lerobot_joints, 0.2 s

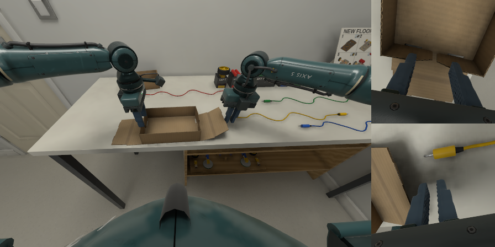R joints 98 47 -96 98 -81 84 -130, 478 -199 884, 0 10 -99, 2 -99 -10, 12. L joints 108 34 -104 97 103 -83 -28, 473 134 910, 1 -1 -100, -100 -2 -1, 47. Torso joints 293. Base. Camera 110 -5 1225, 72 -4 -69, -6 -100 0
{"right_j1.pos": 97.8, "right_j2.pos": 46.7, "right_j3.pos": -96.4, "right_j4.pos": 98.2, "right_j5.pos": -80.9, "right_j6.pos": 84.0, "right_j7.pos": -130.1, "right_grip.pos": 11, "left_j1.pos": 107.5, "left_j2.pos": 33.9, "left_j3.pos": -104.3, "left_j4.pos": 97.0, "left_j5.pos": 103.4, "left_j6.pos": -83.4, "left_j7.pos": -28.2, "left_grip.pos": 43, "t1.pos": 292.8, "forward.pos": 0.0, "left.pos": 0.0, "turn_left.pos": 0.0}

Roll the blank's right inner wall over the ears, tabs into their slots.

{"right_j1.pos": 97.8, "right_j2.pos": 46.6, "right_j3.pos": -96.4, "right_j4.pos": 98.0, "right_j5.pos": -80.8, "right_j6.pos": 84.1, "right_j7.pos": -130.2, "right_grip.pos": 11, "left_j1.pos": 106.9, "left_j2.pos": 33.7, "left_j3.pos": -104.7, "left_j4.pos": 96.8, "left_j5.pos": 103.2, "left_j6.pos": -83.0, "left_j7.pos": -28.5, "left_grip.pos": 43, "t1.pos": 292.4, "forward.pos": 0.0, "left.pos": 0.1, "turn_left.pos": 0.0}
